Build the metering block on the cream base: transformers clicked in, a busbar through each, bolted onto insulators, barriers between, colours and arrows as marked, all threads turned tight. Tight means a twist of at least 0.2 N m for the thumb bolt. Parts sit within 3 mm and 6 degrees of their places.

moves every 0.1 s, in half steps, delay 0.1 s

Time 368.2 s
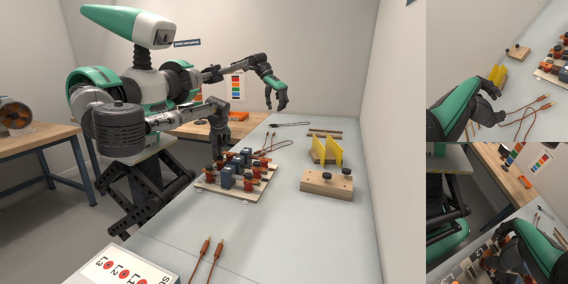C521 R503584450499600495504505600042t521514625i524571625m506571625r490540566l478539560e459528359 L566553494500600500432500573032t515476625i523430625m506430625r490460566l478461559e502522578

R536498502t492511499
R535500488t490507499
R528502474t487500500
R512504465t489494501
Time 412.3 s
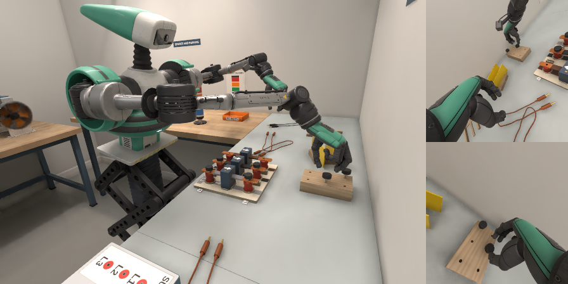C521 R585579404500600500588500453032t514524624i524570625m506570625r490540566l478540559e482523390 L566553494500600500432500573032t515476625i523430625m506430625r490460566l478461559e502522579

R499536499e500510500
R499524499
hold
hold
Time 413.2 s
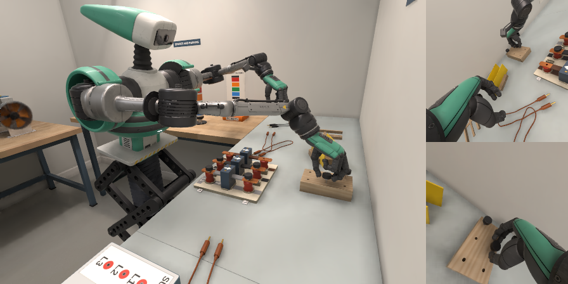C521 R585586404500600500588500453024t515527624i524566626m506566625r490540566l478540559e482526391 L566554494500600500432500573032t515476625i523430625m506430625r490460566l478461559e502522579

Rt500502500i500496500m500496500r499500500l500499500
Rt500503500i500496500
Rt500497500i500496500m500501500r500500501
Rt500504499i500500499m500499499
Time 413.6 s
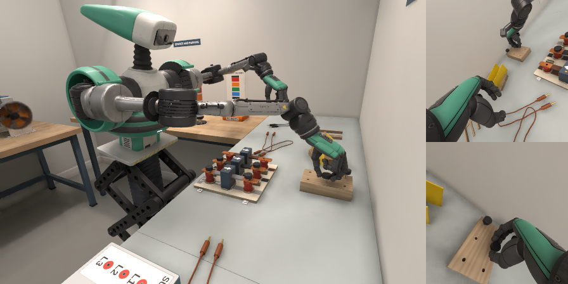C521 R585585404500600500588500453021t515528624i524563625m506564626r490540566l478539559e482526391 L566554494500600500432500573032t515476625i523430625m506430625r490460566l478461559e502522579

Rt501511497i499497499m500496498r500500498l501501498
Rt501516496i499496499m500493498r500500497
R500494500t501511497i499496499m500494498l501501497
R500474500t500509498i499495499r500500497
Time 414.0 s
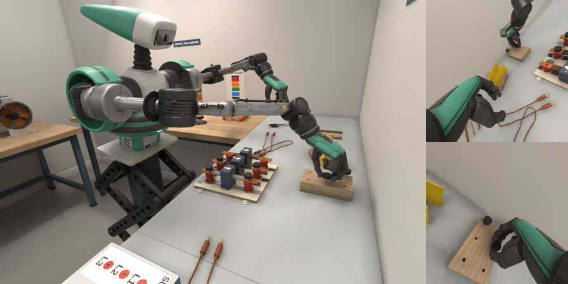C521 R585585404500600500588500453018t516531623i524563625m506565625r490540564l479540558e482526391 L566554494500600500432500573032t515476625i523430625m506430625r490460566l478461559e502522578

R499452501r500500497l501500498
R496434502501498499500l500500498
R492428506500496500500r500500497l500500498
R477438517500488500500
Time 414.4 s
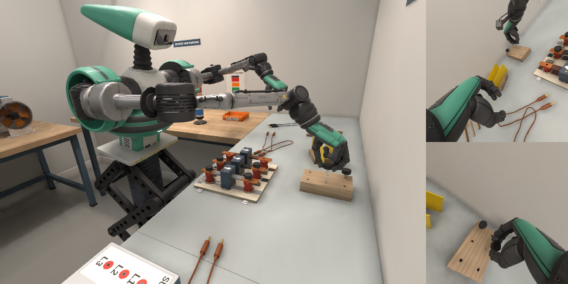C521 R585575404501600500589500454019t515530624i523562625m506564625r490540561l479540555e482522389 L566554494500600500432500573032t515476625i523430625m506430625r490460566l478461559e502522578

R458454532501478501500i500496499r500501497l500501498e475468453
R432472552501464501500t500511497m500493497r500501497l500501498e462474434
R412486566501452501500t501513496i499495498l500501498e456482429
R401494575501448501500t501514496i499494498m500492497r500501498l500501498
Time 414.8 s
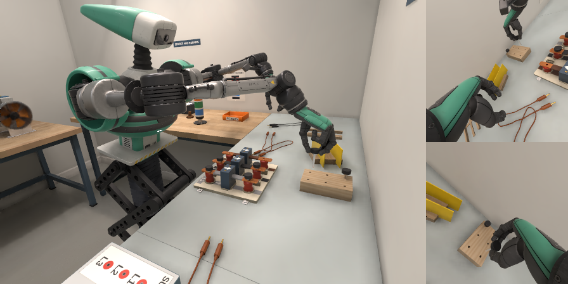C521 R575567412501600500596499471018t515530624i524562625m506564625r490541558l478541553e477516380 L566554494500600500432500573032t515476625i523430625m506430625r490460566l478461559e502522579

R399494576500446503500t501515496
R401494578500446503500r499501499
R401494578501446501500m500491497r499502499e468494466
R401494578501446501500
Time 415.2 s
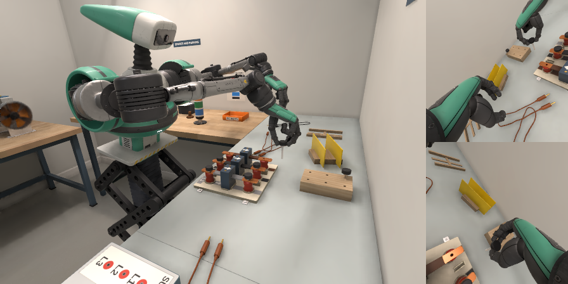C521 R555565428501600500600499508018t516531624i524562625m506564625r490542556l478542551e468515368 L566554494500600500432500573032t515476625i523430625m506430625r490460566l478461559e502522579

R401492578501446501500
R401494578502446504500
R401492578502446504500e488500486
R401494578500448503500e496494496
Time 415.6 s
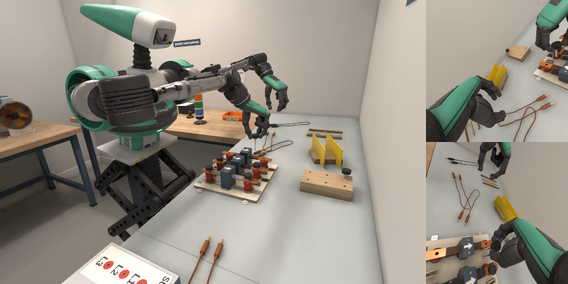C521 R535563443501600500590499544018t516530624i524562625m506564625r490543556l478542551e463515364 L566554494500600500432500573032t515476625i523430625m506430625r490460566l478461559e501522579

R404496575501450501500
R423508562501458501500
R444526544501470501500
R470540524501482501500
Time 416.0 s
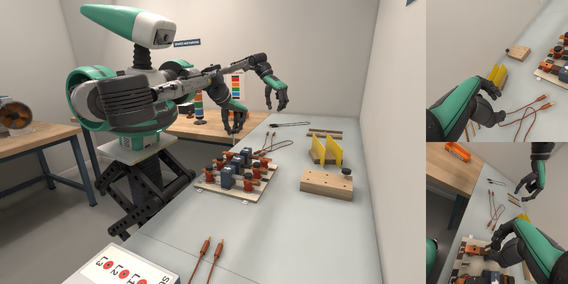C521 R517564457501600500572500570018t516530624i524562625m506564625r490543556l478542551e463515363 L566553494500600500432500573032t515476625i523430625m506430625r490460566l478461559e502522579

R486540509
R496526502
hold
hold
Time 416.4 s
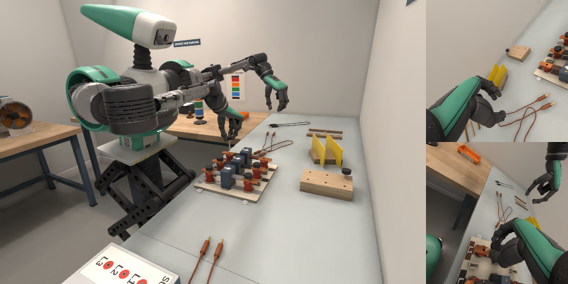C521 R515571459500600501568499574018t516530624i524562625m506564625r490543556l478542551e464519363 L566554494500600500432500573032t515476625i523430625m506430625r490460566l478461559e502522579

hold
R499508501501500499500
R496514502505500497500
R496518502
R497514500
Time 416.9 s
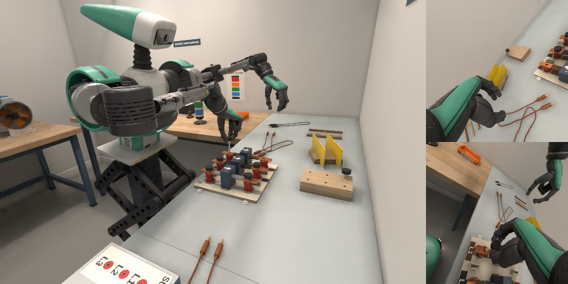C521 R514572459501600502568498574018t516530624i524562625m506564625r490543556l478542551e463521363 L566554494500600500432500573032t515476625i523430625m506430625r490460566l478461559e502522579

R500508500
hold
hold
hold
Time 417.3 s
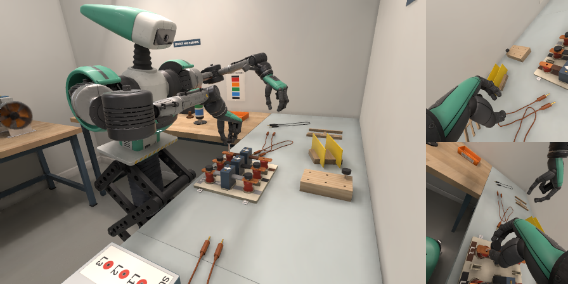C521 R514574459502600503568497573018t516530624i524562625m506564625r490543556l478542551e463522363 L566554494500600500432500573032t515476625i523430625m506430625r490460566l478461559e502522579

R500512500e501498501
R500524500
R500534500
R499536499
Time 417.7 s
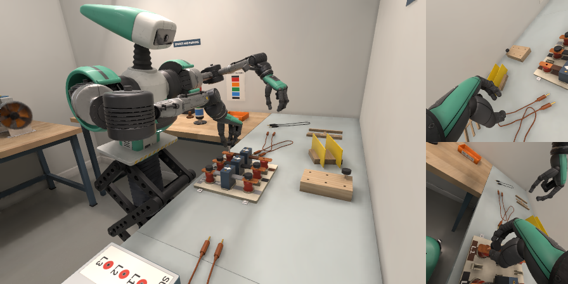C521 R514577459502600503568497573018t516530624i524562625m506564625r490543556l478542551e463522363 L566554494500600500432500573032t515476625i523430625m506430625r490460566l478461559e502522579

R499532499
R500520500499506499500
R499512501497540500500e509524511
R500502503497578500500
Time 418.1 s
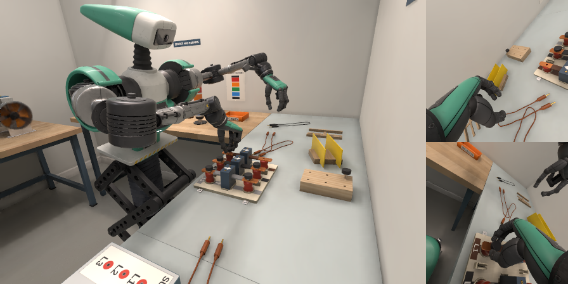C521 R514583459502600502570497571018t515530624i524562625m506564625r490543556l478542551e463526363 L566553494500600500432500573032t515476625i523430625m506430625r490460566l478461559e502522579

R500502503499604501500
R503500503499616501500e559524572
R501500501497624500500
R501500501497626500500e564522606
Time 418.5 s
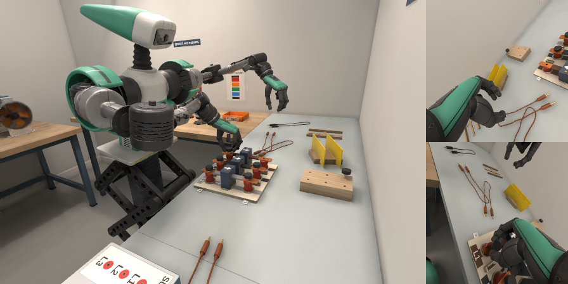C521 R515583459500600501600500506018t515530624i524562625m506564625r490543556l478542551e471531371 L566554494500600500432500573032t515476625i523430625m506430625r490460566l478461559e502522579

R500498500499626499500e558488609
R500498500499626499500e548476608
R499498499497596497500e533482580
R499498499497548500500
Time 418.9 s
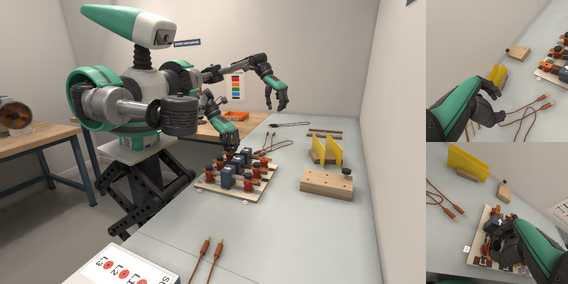C521 R515583459500600501569501428018t515530624i524562625m506565625r490543556l478542551e482531392 L566554494500600500432500573032t515476625i523430625m506430625r490460566l478461559e502522578

R499498499
hold
Rt501512496i499496499m499491496
Rt500506498i499498499m500496498 L504502487
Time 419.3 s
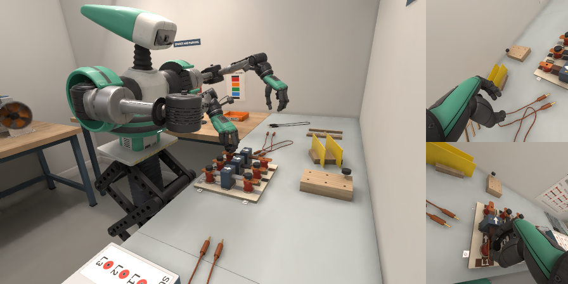C521 R515583459500600500560500420018t516530624i524562625m506564626r490543556l478542551e484531397 L566554494500600500432500573032t515476625i523430625m506430625r490460566l478461559e502522578

Rt499500500i500500499m501500500 L514508467500496500500
Rt500499500i500501500m500501500 L525516439501494499500
Rt500498500i500501500m500501500 L534522415500490497500e569484449
Rt500498500i500502500m500502500 L540526399499488499500e579478433
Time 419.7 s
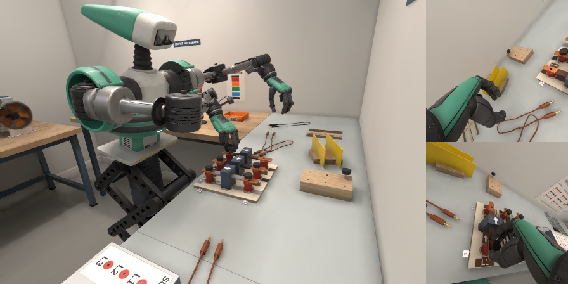C521 R515583459500600500560500420021t516529624i524564625m507566626r490543556l478542551e484531397 L570556486500600501430499571032t515476625i523430625m506430625r490460566l478461559e507521575

Rt500497500i500503500m500503500 L545526393499488499500
Rt499495500i500506500m500504500r500499502l500499501 L546528391500488500500
Rt499496500r500498506l501498505 L545530390499488499500
Rr500498504l500499504 L545530387500488497500
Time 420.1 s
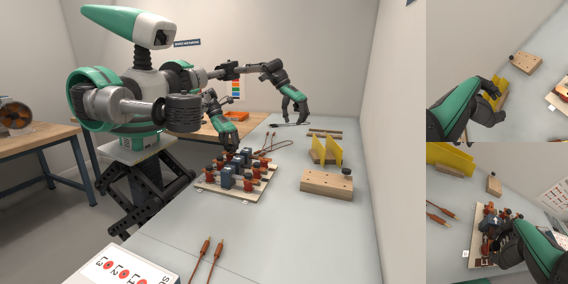C521 R515583459500600500561500420029t515525624i524568625m507570626r490543557l478541551e484531397 L579562464499600501424499565032t515476625i523430625m506430625r490460566l478461559e523517559

Rr500499507l501498504 L545530390500486497500
R499486499r500499505l501499504e500486497 L545528390499486499500e545498387
R497466495500498500500r500499505l501499504e501468493 L545528390499488499500e533500382
R494456473500494500500r500500502l500500502e493442469 L546528388500488497500e526506378
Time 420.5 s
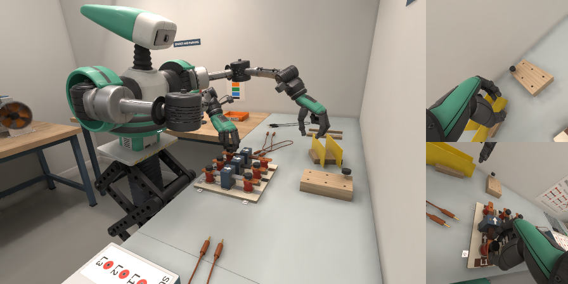C521 R515582459500600500561500421032t515523624i524571625m507571626r490540564l479539557e484530397 L588568442499600501418499558032t515476625i523430625m506430625r490460566l478461559e534517537

R488462441500488500500r500500501l500500501e480418439 L546530388500486497500e514514370
R482468409500484500500e457396410 L544526391497488497500e504516372
R478470389501480501500e433418389 L540524399497488497500
R474472382500476503500e414462372 L534520417500490497500
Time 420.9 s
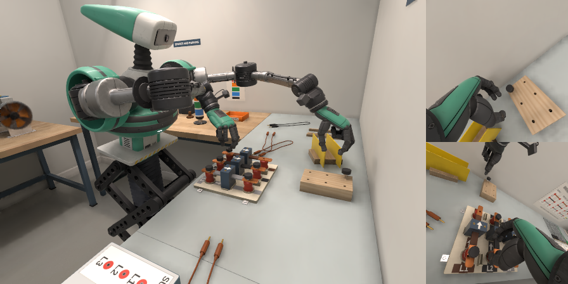C521 R512574446501600500568500427032t515523624i524571625m507571626r490540566l478539559e480514386 L598574420499600500414499551032t515476625i523430625m506430625r490460566l478461559e538519511

R474474380500476503500e397488372 L526514438500492497500
R474474380499476501500e380496382 L516510464
R474474380500476500500e358498392 L508502485
R474474380500476500500e343506408
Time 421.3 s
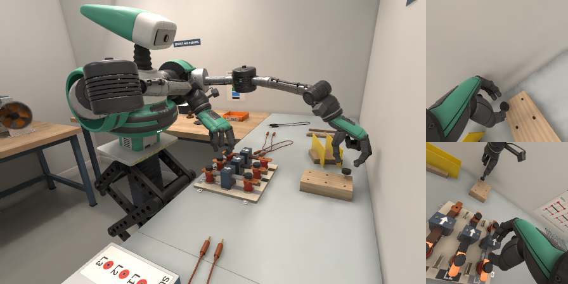C521 R507569421500600500580500440032t515523624i524571625m507571626r490540566l478539559e459509361 L602577409500600500412500547032t515476625i523430625m506430625r490460566l478461559e534522492

R474474380500476503500e335512427
R474474380500476503500e331522448
R475474378500476500500e331528470
R475474378500476500500
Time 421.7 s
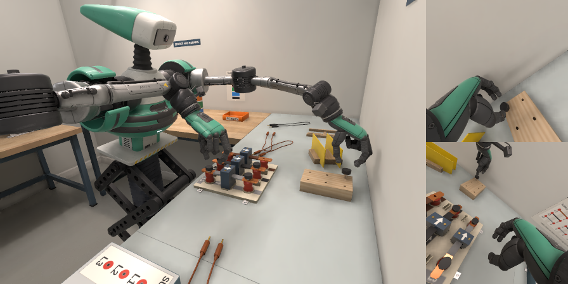C521 R501564397500600500589501454032t515523624i524571625m507571626r490540566l478539559e426511346 L602577409501600500412500547032t515476625i523430625m506430625r490460566l478461559e534522492

R472476378500476500500
R474474380500476500500
R475474378500474500500
R477476382499476501500
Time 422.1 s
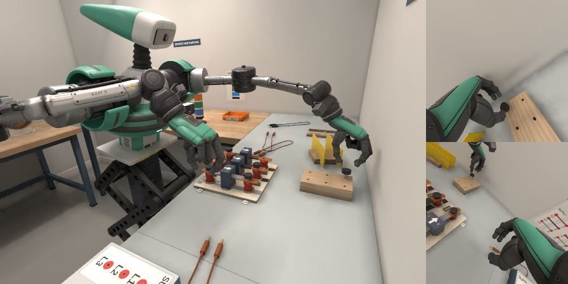C521 R496558372500600500595500470032t515523624i524571625m507571626r490540566l478539559e397518346 L602577409501600500412501547032t515476625i523430625m506430625r490460566l478461559e534522492

R476476389500478500500
R479480409500480500500
R485484433500484500500
R492492461
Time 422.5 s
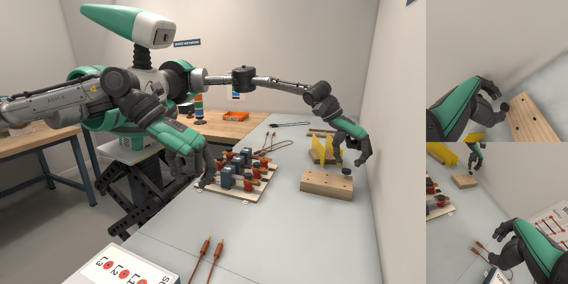C521 R491554351500600501599500485032t515523624i524571625m507571626r490540566l478539559e385521349 L602577409501600500412501547032t515476625i523430625m506430625r490460566l478461559e534522492

R496496483
hold
hold
L500502500
L500518503
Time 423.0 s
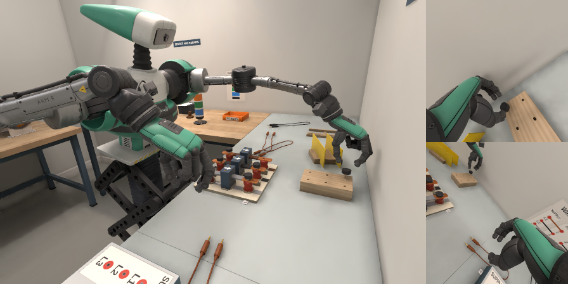C521 R491553348500600500599500487032t515523624i524571625m507571626r490540566l478539559e384522350 L602577409501600500412501547032t515476625i523430625m506430625r490460566l478461559e534522492

L502534507
L502542507
L500536503499500501500
L499524501
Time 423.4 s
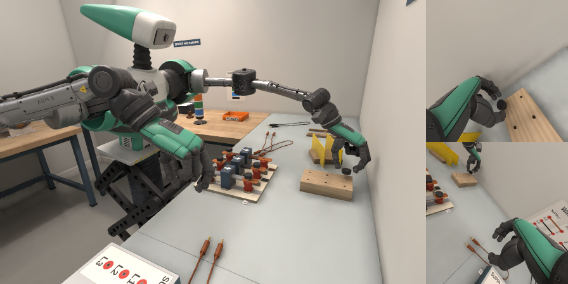C521 R491553348500600500599500487032t515523624i524571625m507571626r490540566l478539559e384522350 L603583410501600500412500547032t515476625i523430625m506430625r490460566l478461559e534525492

R500498500500498500500 L500508500500500500500
hold
hold
Lt500496500i500503500m500503500
Lt500494500i500508500m500505500
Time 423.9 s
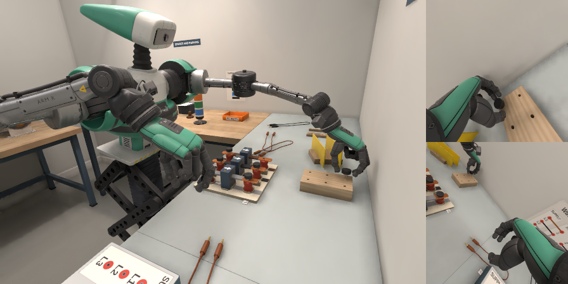C521 R491553348500600500599500488032t515523624i524571625m507571626r490540566l478539559e384522350 L603586410500600500412500547032t515476625i523430625m506430625r490460566l478461559e534526492

Lt500494500i500505500m500505500
Lt500495500i500505500m500505500
Lt501500500i500501500m500505500
Lt501493498i500504499m500503499r500500499
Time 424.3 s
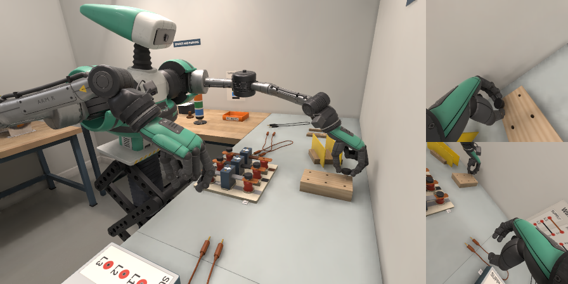C521 R491553348500600500599500488032t515523624i524571625m507571626r490540566l478539559e384522350 L603586410500600500412500547022t515472625i524435626m506435626r490460566l478461559e534526492

Lt501486496i499507498m500505497r500500497l501499498
Li499506498m500503498
L500496500i499507498m499505498r500500497l501499497
L500476500r500500497
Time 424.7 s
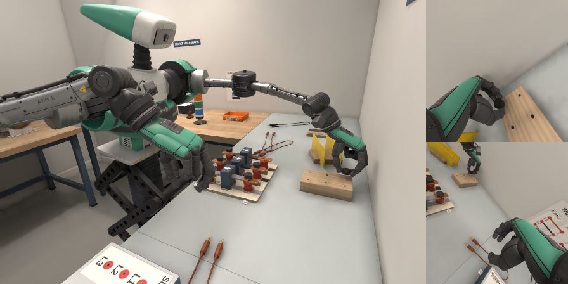C521 R491553348500600500599500488032t515523624i524571625m507571626r490540566l478539559e384522350 L603586410500600500412500547019t515470624i524436625m507436625r490460564l479460558e534526492

L499452501l500500498
L496432502r500500497l500500498
L493428505
L478438513r500500497l500500498
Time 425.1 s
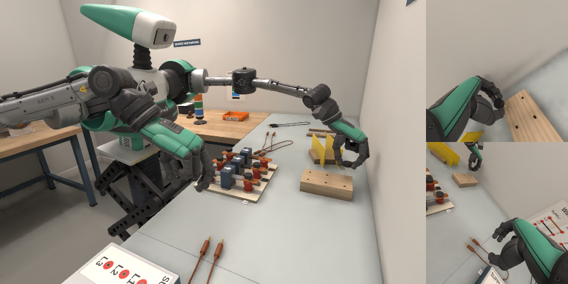C521 R491553348500600500599500488032t515523624i524571625m507571626r490540566l478539559e384522350 L602578410500600500412500547019t514470624i524436625m506436625r491460561l479460555e534523493

L459456525e513466555
L431472541t502487496i499508498r499499498l500499498e514468583
L410486556t502485496i499509498m500506498l500499498e512476597
L397494564t502483495i498510497m500507497e506484602
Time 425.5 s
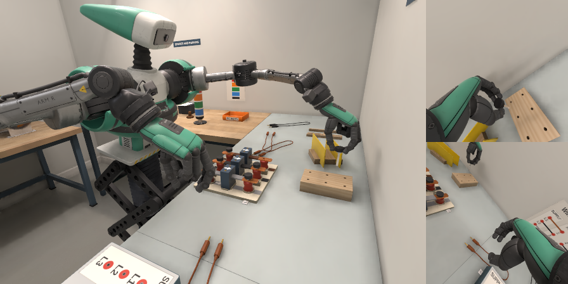C521 R491553348500600500599500488032t515523624i524571625m507571626r490540566l478539559e384522350 L594568414501600500412501547019t514470624i524436625m506437625r490460558l479460553e537516503

L394498564r500499499l500499499e499488591
L393496562l500499499e493486583
L393498562r500499499e490490571
L393496562e487492566
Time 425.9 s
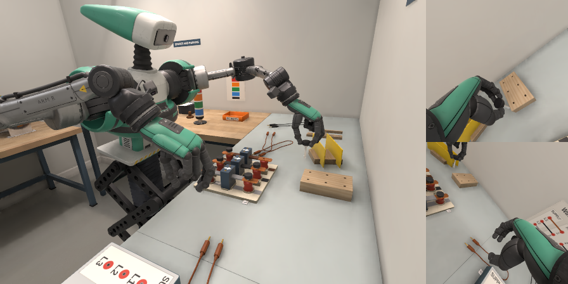C521 R491553348500600500599500488032t515523624i524571625m507571626r490540566l478539559e385522350 L573567427501600499412501547018t514470624i524436626m506437625r490459557l478458551e537513523

L397496561e485496562
L405504555r500498499e486500552
R500500500 L420510547501498501500e488502540
L449522530
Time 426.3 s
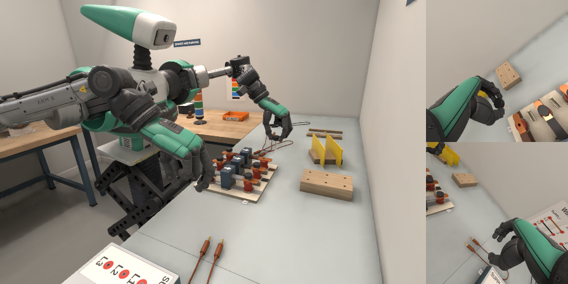C521 R491553348500600500599500488032t515523624i524571625m507571626r490540566l478539559e385522350 L553566439501600499412501547018t514470624i524436626m506437625r490458556l478458551e534512536

L475530513
L493526502t502485495i499509497m501505498
Lt501488497i499508498m501504499
hold
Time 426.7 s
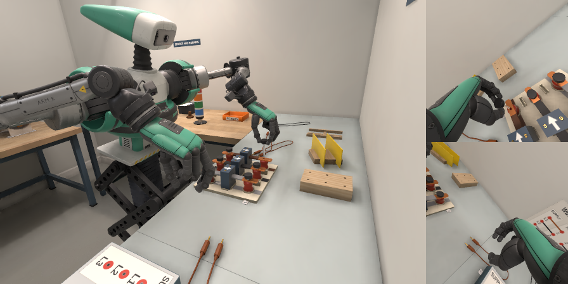C521 R491553348500600500599500488032t515523624i524571625m507571626r490540566l478539559e385522350 L546571443501600500411500546018t514470624i524436626m506437625r490457555l478458551e533514539

hold
L499508504499500499500
L499516507497500497500
L500520506
